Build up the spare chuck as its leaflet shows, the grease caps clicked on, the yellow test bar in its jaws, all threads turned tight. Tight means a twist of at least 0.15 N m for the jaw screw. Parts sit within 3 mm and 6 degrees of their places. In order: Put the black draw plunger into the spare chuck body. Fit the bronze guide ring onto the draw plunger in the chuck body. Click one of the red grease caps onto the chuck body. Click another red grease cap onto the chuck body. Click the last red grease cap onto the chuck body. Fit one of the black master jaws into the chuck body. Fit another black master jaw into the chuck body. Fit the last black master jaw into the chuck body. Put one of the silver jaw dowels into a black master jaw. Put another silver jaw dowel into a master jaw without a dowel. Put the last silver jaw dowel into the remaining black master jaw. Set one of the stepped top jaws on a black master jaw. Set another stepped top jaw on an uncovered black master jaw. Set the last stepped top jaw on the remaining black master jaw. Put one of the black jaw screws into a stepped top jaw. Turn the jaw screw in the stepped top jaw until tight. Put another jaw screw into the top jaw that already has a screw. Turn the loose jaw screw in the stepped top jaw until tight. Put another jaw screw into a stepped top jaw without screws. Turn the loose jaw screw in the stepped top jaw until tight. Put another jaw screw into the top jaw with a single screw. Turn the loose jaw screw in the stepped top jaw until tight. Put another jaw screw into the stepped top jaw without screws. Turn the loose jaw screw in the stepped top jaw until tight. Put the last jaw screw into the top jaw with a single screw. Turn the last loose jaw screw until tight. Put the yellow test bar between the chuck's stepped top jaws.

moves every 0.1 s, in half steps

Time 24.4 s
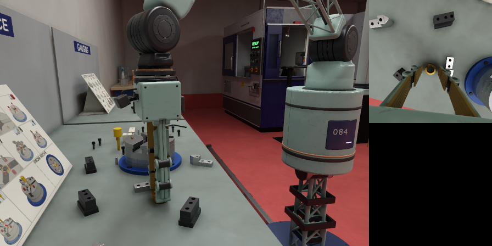C513 R486568384500600500469500595057e544391430

hold
hold
R500500500500500500473
hold
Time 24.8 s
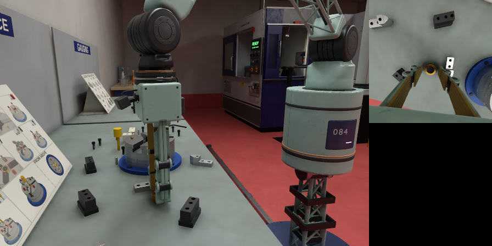C513 R486568384500600500469500595057e544391430

hold
hold
hold
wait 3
R499486502
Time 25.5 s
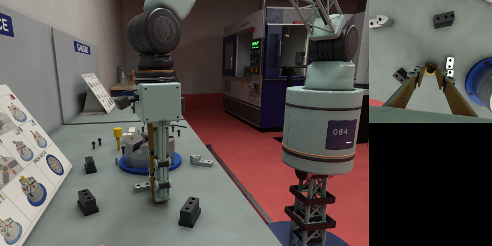C513 R486568384500600500469500595038e544391430

R500470504
R498442516
R491424533
R485420559
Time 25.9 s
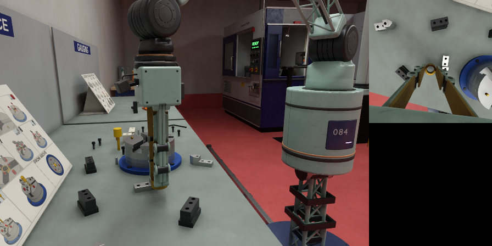C513 R485558388499600499469500595038e547383434

R482430579
R478446593
R477456601
R476468604
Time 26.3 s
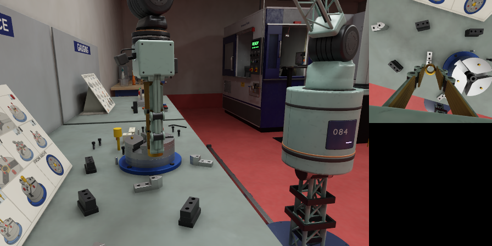C513 R481545406500600498469501595038e548373448

R474474608
R474482610
R474488610
R476494604
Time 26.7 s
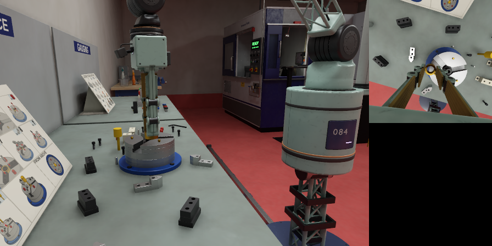C513 R476541428500600498469502595038e546367463

R479502595
R485508569
R490512541
R495508517
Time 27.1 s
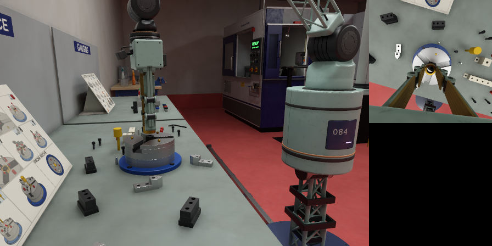C513 R473542443501600498469502595038e543367471

hold
hold
R500500500502500501500
hold
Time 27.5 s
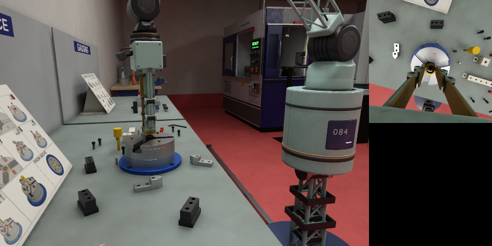C513 R473543444500600500469500595038e543367471

hold
hold
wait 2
R500504500
R501510498
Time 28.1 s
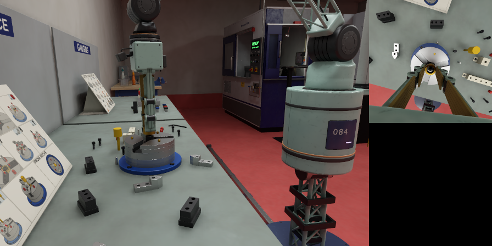C513 R473543444500600500469500595038e542367471

R499514497
R500516500
R500518500
R500518500
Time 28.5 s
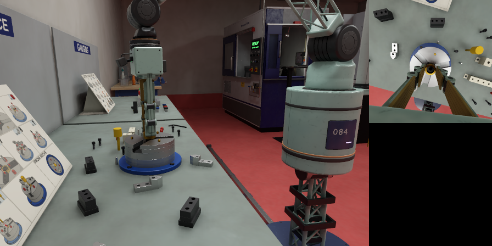C513 R473547443500600500469500595038e541369470

R500516500
R500514500
R500510500
R500508500
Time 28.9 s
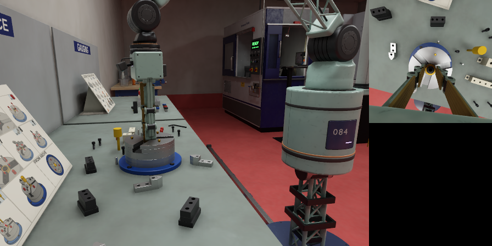C513 R473550443500600500469500595038e539371469

hold
hold
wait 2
R500502500500500500511
hold
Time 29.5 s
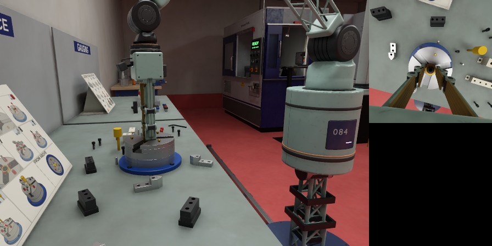C513 R473550443500600500469500595040e539371469

hold
hold
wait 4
R500492500
R499482504500500500490
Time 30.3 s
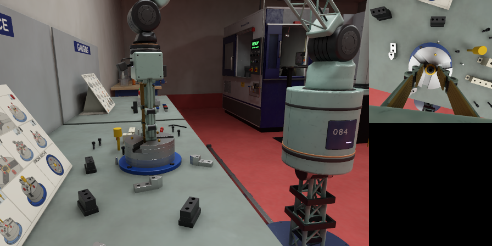C513 R472550443500600500469500595050e539371469

R489472517500502500483
R477470536500506500500
R459474561500510500500
R445480584500514500500
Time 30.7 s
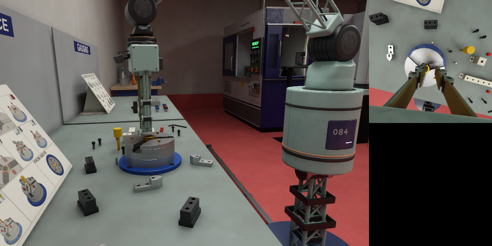C513 R468544450500600500473500596033e540369475

R436488597500514500500
R432492600500514500500
R434496601500514500500
R432502602502516501500
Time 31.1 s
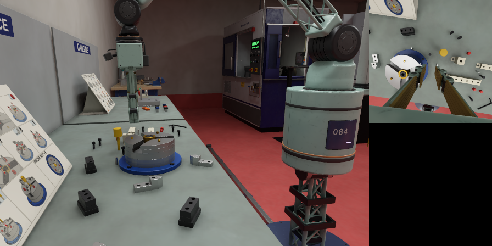C513 R454542471501600499483501598033e533371488

R432510600502516501500
R435516599504514501500
R435524599503514503500
R436532597503514503500
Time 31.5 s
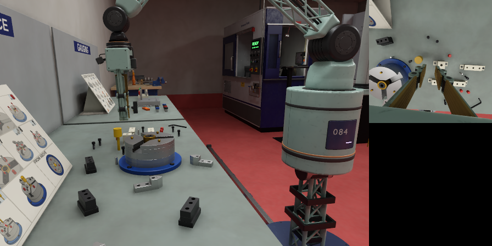C513 R441544491502600499494501600033e525379501

R438546592503514503500
R446558582503512503500
R461570560503510503500
R476574538
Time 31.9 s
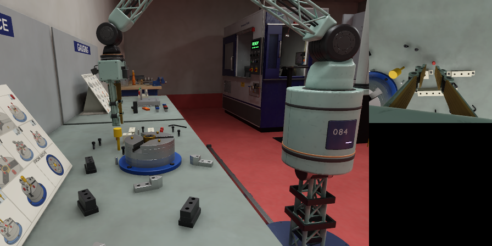C513 R430555509502600499503501600033e515392511

R490558515502502505500
R497534503
hold
R501504498
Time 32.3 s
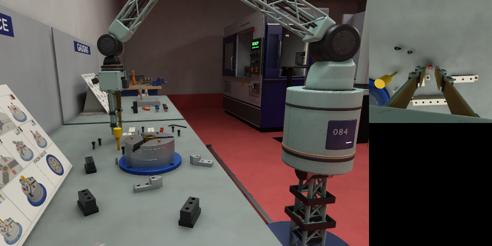C513 R428564510501600499504501600033e512397512

hold
hold
hold
hold
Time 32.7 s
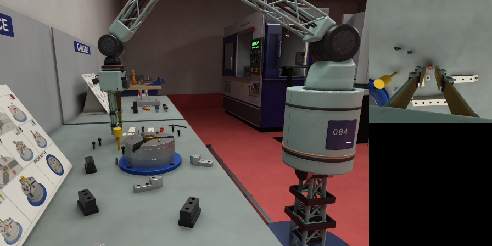C513 R428564510500600500503500600033e512396512

hold
R498512499
R498522499
R498530499
R500528500
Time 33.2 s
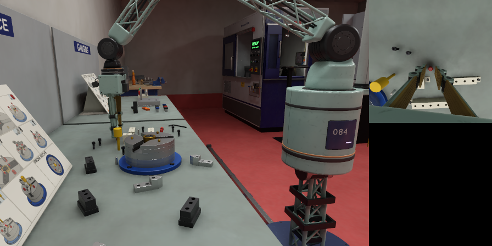C513 R428568510500600500503500600033e511399511

R500520500
R500512500
R500504500
R500500500500500500475
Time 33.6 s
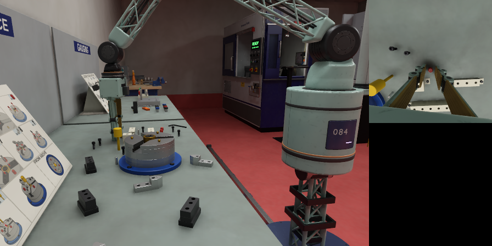C513 R428570510500600500503500600033e510401511

hold
hold
hold
hold
